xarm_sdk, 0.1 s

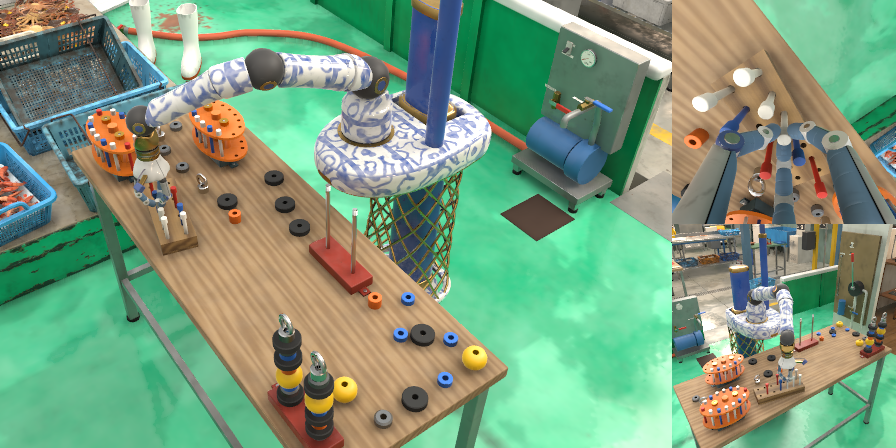R 636 -148 109, 0 0 -100, 30 -95 0, 10, tips 0 -13 146, 12 6 146, -11 6 147. Base. Camera 1098 1300 1326, -44 -60 -67, -82 58 1
arm.set_servo_cartesian([636.4, -147.7, 108.8, 179.9, -0.1, 17.5])
arm.set_gripper_position(59)
arm.move_thumb(0.0, -12.8, 146.2)
arm.move_index(11.6, 6.3, 146.1)
arm.move_middle(-11.1, 6.3, 146.5)
base.move(0.0, 0.0, 0.0)

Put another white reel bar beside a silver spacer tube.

arm.set_servo_cartesian([636.6, -147.7, 108.4, 179.9, -0.1, 17.5])
arm.set_gripper_position(128)
arm.move_thumb(0.0, 12.0, 129.6)
arm.move_index(-18.5, -10.9, 120.8)
arm.move_middle(19.6, -11.5, 119.9)
base.move(0.0, -0.2, 0.0)
